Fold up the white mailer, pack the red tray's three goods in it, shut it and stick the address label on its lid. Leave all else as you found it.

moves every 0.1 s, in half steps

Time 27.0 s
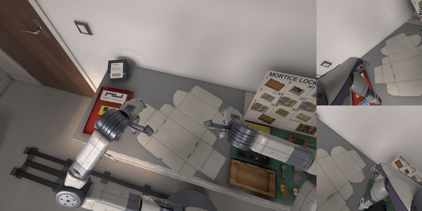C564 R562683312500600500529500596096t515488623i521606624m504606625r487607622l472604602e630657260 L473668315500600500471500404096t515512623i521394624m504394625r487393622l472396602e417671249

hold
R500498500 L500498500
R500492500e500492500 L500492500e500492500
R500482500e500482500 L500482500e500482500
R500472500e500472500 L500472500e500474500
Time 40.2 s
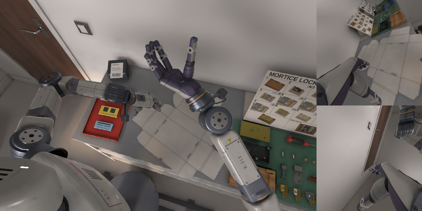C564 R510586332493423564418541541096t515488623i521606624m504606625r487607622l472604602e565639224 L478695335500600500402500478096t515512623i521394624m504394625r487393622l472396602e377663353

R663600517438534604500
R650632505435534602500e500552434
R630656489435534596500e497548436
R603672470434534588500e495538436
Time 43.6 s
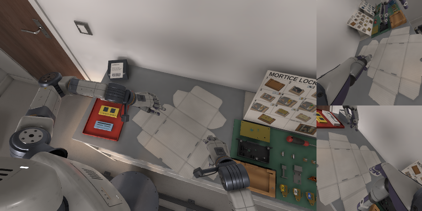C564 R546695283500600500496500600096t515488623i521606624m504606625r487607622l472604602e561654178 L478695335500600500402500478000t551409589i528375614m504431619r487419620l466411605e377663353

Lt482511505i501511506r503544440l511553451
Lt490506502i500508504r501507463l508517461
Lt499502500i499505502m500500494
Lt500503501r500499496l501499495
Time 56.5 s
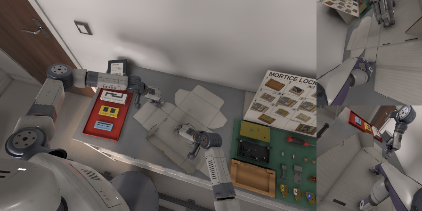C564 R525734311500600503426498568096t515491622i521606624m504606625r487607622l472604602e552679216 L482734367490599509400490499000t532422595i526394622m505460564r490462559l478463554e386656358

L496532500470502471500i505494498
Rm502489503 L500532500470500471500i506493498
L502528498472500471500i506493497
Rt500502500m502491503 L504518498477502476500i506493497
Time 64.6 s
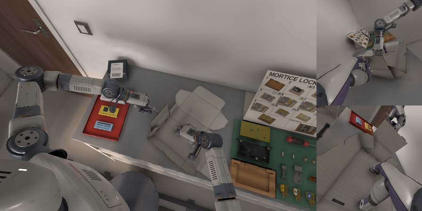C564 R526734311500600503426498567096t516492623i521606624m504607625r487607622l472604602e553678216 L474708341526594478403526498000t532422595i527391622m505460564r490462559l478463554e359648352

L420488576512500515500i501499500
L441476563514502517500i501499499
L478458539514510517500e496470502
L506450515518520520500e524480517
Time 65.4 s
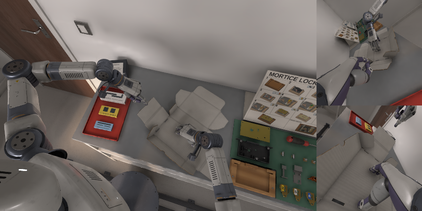C564 R526734311500600503426498567096t516492623i521606624m504607625r487607622l472604602e552678216 L462696352501600500402501522000t532422595i529391621m505460564r490462559l478463554e358640352

hold
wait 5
Rm499504500
Lt500502503m500500501
Lt499517517i498501502m500501514r500502504l501500502
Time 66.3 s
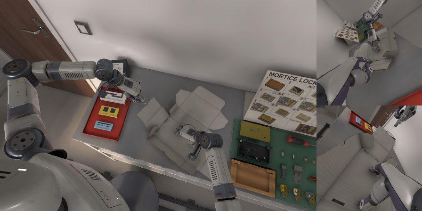C564 R526734311500600503426498567096t516492623i521606624m504607625r487607622l472604602e552678216 L462696352500600500402500522000t532423595i529391621m505460564r490462559l478463554e358640352

Lt493550531i495502502m500487543r500501530l502505514
Lt488576526i493504503m499453557r498470559l499492543
Lt486570511m499442543r497442556l495456551
Lt489543498m499454517r498433529l492434532
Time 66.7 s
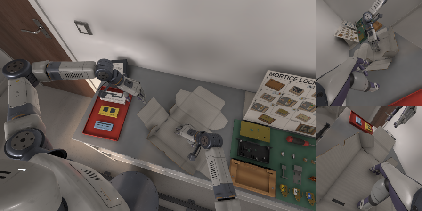C564 R526734311500600503426498567096t516492623i521606624m504607625r487607622l472604602e552678216 L462696352500600500402500522071t522493627i522393624m505421624r488437618l477454599e358640352

Lt494519495m499479501l495444504
Lt497507498m500487499r500482498l498472493
Rm500503501 Lt499499500i500503501m500495499r500496498l500492496
L531506486500506500500t499499501i500502501m500496500r500499499l500496498
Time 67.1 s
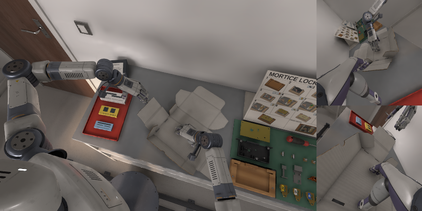C564 R526734311500600503426498567096t516492623i521606624m504607625r487607622l472604602e552678216 L462696352500600500402500522096t515511623i521395624m504397625r488395622l472400604e358640352

L574510459500516500500t500498501i500503501m500501500r500502499l500499499
L604514440500522500500r500502500
L613514435500522500500i499500500l500499500e619524533
R509498491 L607518435500522500500t500496501i500499500m500502500r500502500l500501501e620518524
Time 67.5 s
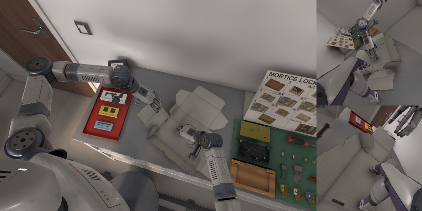C564 R526734311500600503426498567096t516491623i521606624m504606625r487607622l472604602e552678216 L481698340500600500406500535095t515509624i521399626m504397625r488397621l472398603e378645359

R524458479491502495500 L601526432500522500500t500487503i500504501m500504501r500503500e618520514
R540434463496508496500t499498500 L592542429500524500500t500496501i501500500m500501500
R549442438500518498500t499497500m500497499 L582556424500524498500t500487501i500505501m500504500r500502500l500502501
R550472414500526500500e521462399 L566568430500520498500t500504498i500501499m500501499
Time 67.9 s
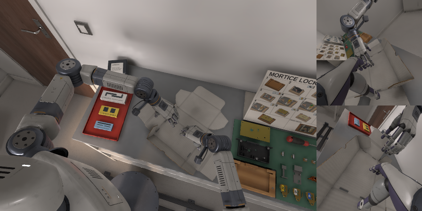C564 R534724303502600500431501572096t516490623i521606624m504609626r487607622l472604602e557673207 L501707325500600499414500551084t515499626i521401626m504400625r488400621l472400605e403651360

R553486401500532502500t500498500 L552576444500516498500t500496501i499504501m500503500
R555492401500534502500t500499500m500499500 L531584470500510498500t500483500i499511501m500507500
R553496403500534500500 L511592491500504500500t500505499i500499499m500499500
R553494401500534500500 L500586500m500497500
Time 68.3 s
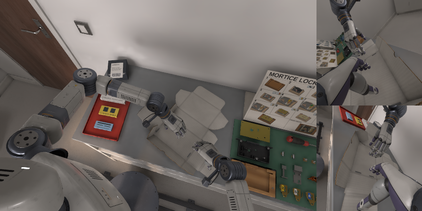C564 R545722282501600500450500587096t515488623i521606624m504606625r487607622l472604602e558663181 L509724317499600499418500558067t515490627i520409627m504405625r488401621l472401605e413662355

R553494401500532502500 L498566500m500496500e503526488
R540496425500524502500 L498548500
R520500465 L500538500
L498528500
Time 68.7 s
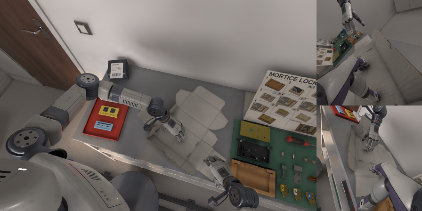C564 R553721266500600501466499594096t515488623i521606624m504606625r487607622l472604602e556653166 L509734317501600499418502558088t515506624i521402625m504404624r488401621l472401605e414666353

L496528502
Lm500496501
Lt500497500m499495502
R502502502 Lm499494502
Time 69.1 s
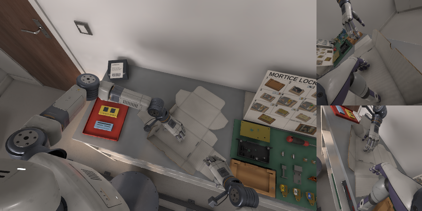C564 R553721266500600501466500594096t515488623i521606624m504606625r487607622l472604602e556653166 L509734317501600500418501558089t515507624i521402625m505405624r488401621l472401605e414666353

Lm499493502
Lt500496501m499493502
R507504505 Lt500496501m499492502
R507506505 Lt500495501
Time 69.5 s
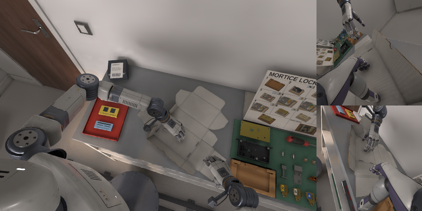C564 R553721266500600501466500594096t515488623i521606624m504606625r487607622l472604602e556653166 L509734317502600499418502558088t515507624i521402625m504404625r488401621l472401605e414666353

Lm499491502
hold
Lm499491501
Lt500495501m498490501
hold
Lm498489501
hold
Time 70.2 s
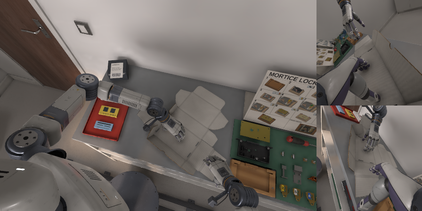C564 R553721267500600501466500594096t515488623i521606624m504606625r487607622l472604602e556653167 L509734317502600499418502558088t515505624i521402625m504403625r488401621l472401605e414666353

Rt505503501i500503499m500501500
Rt532522502i501513494m500508499r500503499 Lm498488500
Rt555553490i503522488m500519496r499512496l498504497
Rt552579470i505531477m500533487r497524488l494507495 Lt501495501
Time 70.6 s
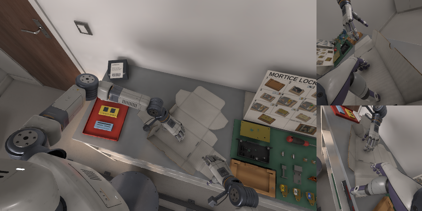C564 R553721267501600501466500594084t562522620i523622616m504621623r487615619l471605602e556653167 L509734317502600499418502558088t515505624i521402625m504403625r488401621l472401605e413666353

Rt516587454i504525480m500533483r496527484l491513489 Lm498487500
Rt484567461m501524484r497519487l491515486
Ri501506494m501512489r498510492l494511489
Rt486512493i501500499m500503496l497505494
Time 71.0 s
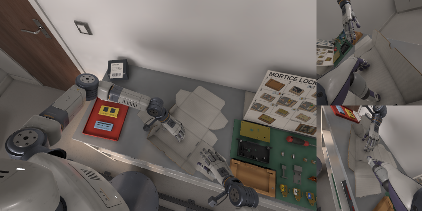C564 R553721267500600501466500594029t559602575i526641600m505651604r483639603l462618591e556653167 L509734317502600499418502558089t515505624i521402625m504401625r488401621l472401605e414666353

Rt496497506i502495505m500478515r500492506l498502498 Lt500495502
Rt494489513i502484514m500420517r503446518l502479512
Rt487483516i502477517m501394478r506405492l510437507
Rt479483513i502481512m501421442r506414451l516422475 Lm499492500
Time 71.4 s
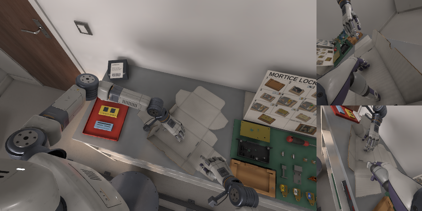C564 R553721267500600501466500594000t547589591i529622616m505551605r488559611l469571604e556653167 L509734317502600499418502558089t515505625i521402625m504399625r488401621l472401605e414666353

Rt481489506i501489506r503457440l511447451 Lt500495500
Rt490492504i500491504r501493463l507484460 Lm499493500
Rt497498498m500501493l503500483
Rt500497500r500500497l501501495 Lm500494500
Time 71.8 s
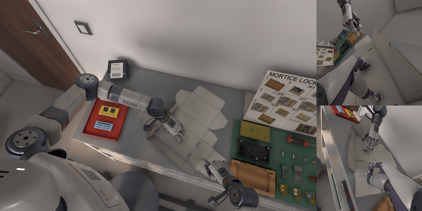C564 R553721267500600501466500594000t533581594i529610621m505540564r490537560l478537557e556653167 L509734317502600499418502558090t515505624i521402625m504399625r488401621l472401605e414666353

hold
Rt499498501e494516497 Lm500495500
Re487532495
Re483538494 Lm499496500
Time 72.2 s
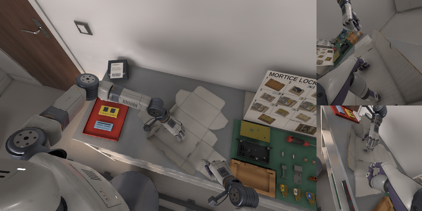C564 R553721267500600501466500594000t532578594i529610621m505540564r490537559l478537555e555657166 L509734317502600500418502558090t515506624i521402625m504399625r488401621l472401605e414666353

Re483536496 Lm499496501
Re479542496 Lm499497501
Re478546499 Lt500493501
Re474550501 Lm500498501
